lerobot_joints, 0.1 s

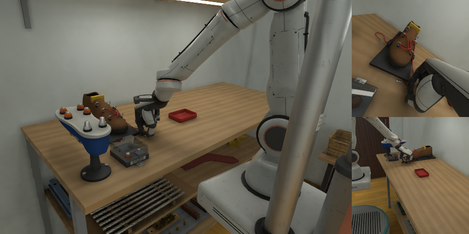R joints -24 3 133 -65 20 75, 534 171 -1, 0 0 -100, 100 -3 0, 0, tips 25 58 156, 27 75 157, 9 61 96, -14 57 86, -30 57 78. Torso joints 390. Base. Camera -253 597 445, 75 -55 -37, -58 -82 4
{"j1.pos": -24.2, "j2.pos": 3.5, "j3.pos": 133.0, "j4.pos": -64.9, "j5.pos": 20.4, "j6.pos": 74.7, "grip.pos": 0, "thumb_x.pos": 24.7, "thumb_y.pos": 57.8, "thumb_z.pos": 155.7, "index_x.pos": 26.9, "index_y.pos": 74.5, "index_z.pos": 157.1, "middle_x.pos": 9.4, "middle_y.pos": 61.3, "middle_z.pos": 96.4, "ring_x.pos": -13.8, "ring_y.pos": 57.1, "ring_z.pos": 86.3, "little_x.pos": -29.8, "little_y.pos": 56.8, "little_z.pos": 77.6, "t1.pos": 389.6, "forward.pos": 0.0, "left.pos": 0.0, "turn_left.pos": 0.0}

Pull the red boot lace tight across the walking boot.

{"j1.pos": -24.0, "j2.pos": 1.5, "j3.pos": 133.4, "j4.pos": -60.5, "j5.pos": 21.4, "j6.pos": 69.5, "grip.pos": 0, "thumb_x.pos": 25.6, "thumb_y.pos": 64.0, "thumb_z.pos": 152.2, "index_x.pos": 27.8, "index_y.pos": 68.8, "index_z.pos": 154.4, "middle_x.pos": 9.4, "middle_y.pos": 61.3, "middle_z.pos": 92.4, "ring_x.pos": -13.8, "ring_y.pos": 58.1, "ring_z.pos": 82.4, "little_x.pos": -29.8, "little_y.pos": 57.8, "little_z.pos": 74.6, "t1.pos": 389.5, "forward.pos": 0.1, "left.pos": 0.0, "turn_left.pos": 0.0}
